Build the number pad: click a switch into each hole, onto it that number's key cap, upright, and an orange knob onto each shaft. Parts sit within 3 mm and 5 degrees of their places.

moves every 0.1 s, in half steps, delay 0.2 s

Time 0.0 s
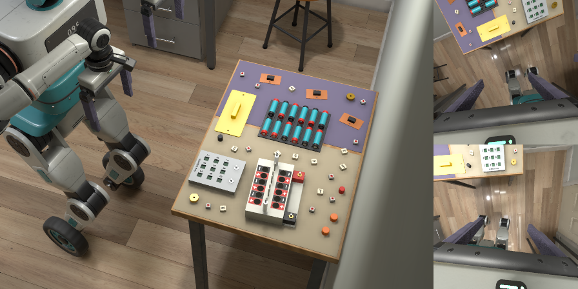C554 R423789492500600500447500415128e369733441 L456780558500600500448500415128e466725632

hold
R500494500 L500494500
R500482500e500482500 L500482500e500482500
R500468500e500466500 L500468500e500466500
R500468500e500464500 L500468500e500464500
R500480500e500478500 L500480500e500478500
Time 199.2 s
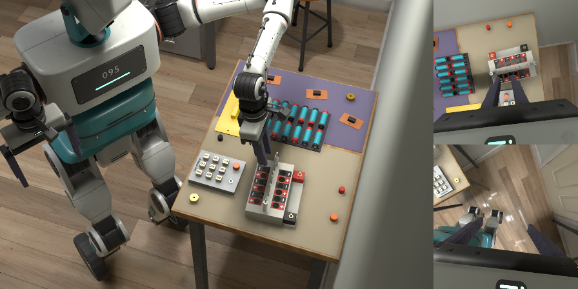C554 R394778438500600500419500441128e327736416 L529815468519598494466500406029e533737544

L586514448e497514460
L584524449e495520454
L581534449498500497500e494526448
L578542451e493534446
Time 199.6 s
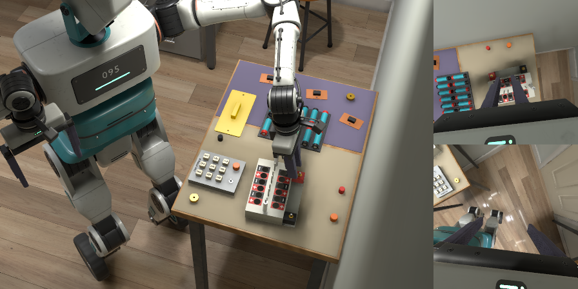C554 R394778438500600500419500441128e327736416 L548816457519598494466500406029e533740534

L570554453e490542441
L563564457e486548438
L549562466e485546448
L535552477
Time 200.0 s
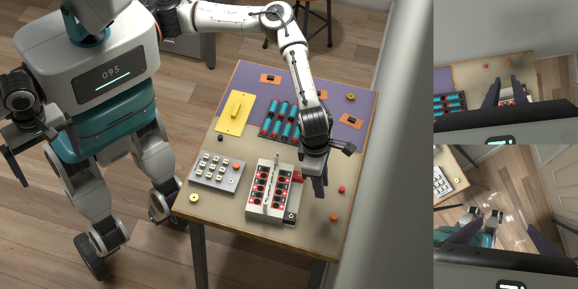C554 R394778438500600500419500441128e327736416 L564826447519598493466500406029e530749521

L521534485
L511518491
L504508495
hold
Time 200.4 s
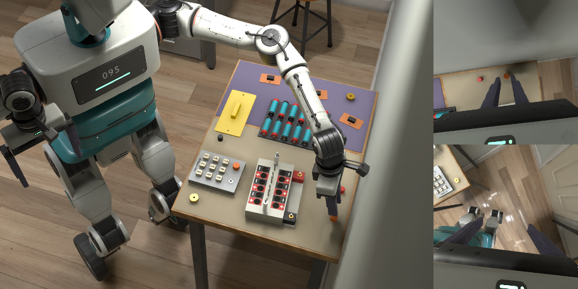C554 R394778438500600500419500441128e327736416 L571836442519598493466500406029e528755514

hold
hold
L500522500
L500544500
L500548500
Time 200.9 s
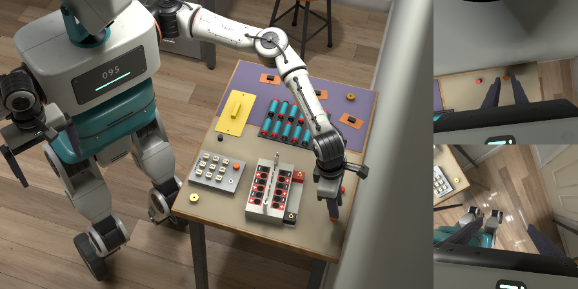C554 R394778438500600500419500441128e327736416 L571837442520598493466500406029e528756514

L499538498
L500522500499500498500
L500510500
hold
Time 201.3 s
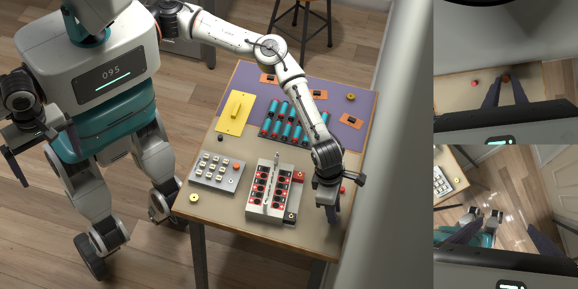C554 R394778438500600500419500441128e327736416 L571846442520598493466500406029e527761513

hold
L500500500500500500470
hold
hold
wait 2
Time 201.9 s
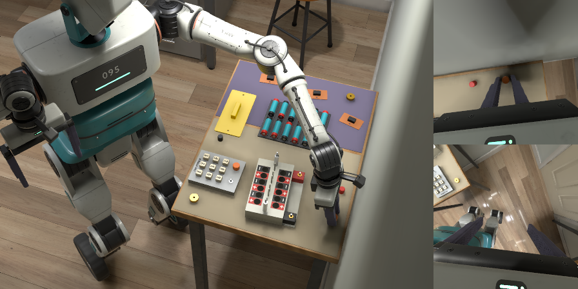C554 R394778438500600500419500441128e327736416 L571847442521598493466500406029e527761513

hold
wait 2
L500478500
L497456499
L489436505e507456515
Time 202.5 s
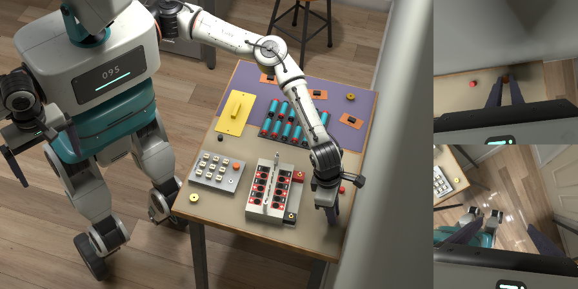C554 R394778438500600500419500441128e327736416 L571846442521598493466500406019e528760514

L476426510
L455424518501500502500
L435428528
L419440533
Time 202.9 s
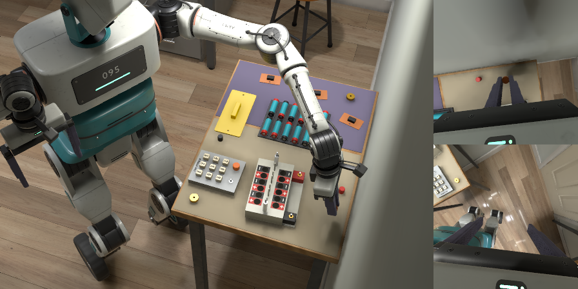C554 R394778438500600500419500441128e327736416 L567832443521597492466500406019e530749520

L411452535e506454545
L408464537e502460538
L404472539e502472534
L401482541e500478528
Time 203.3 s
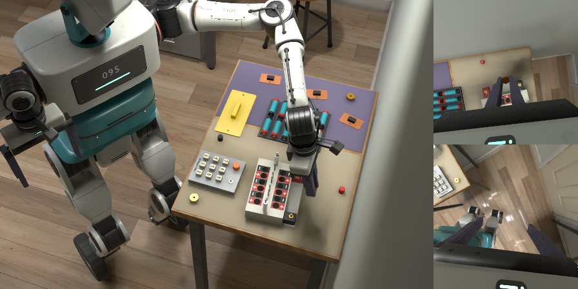C554 R394778438500600500419500441128e327736416 L549819450521597492466500406019e532739531

L400490539502500503500e498480520
L401502541e497486511
L400512539e498490504
L402526538e496494493
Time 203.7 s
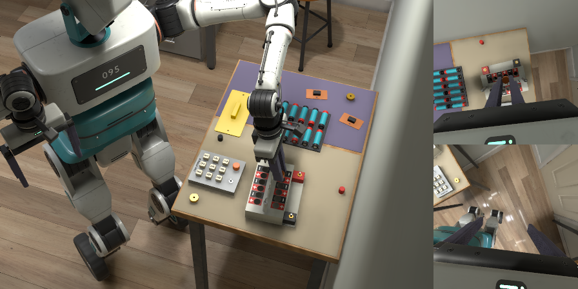C554 R394778438500600500419500441128e327736416 L528815459521598493466500406019e531735536

L410538536e497502483
L428544527e496504479
L449542519
L468534512
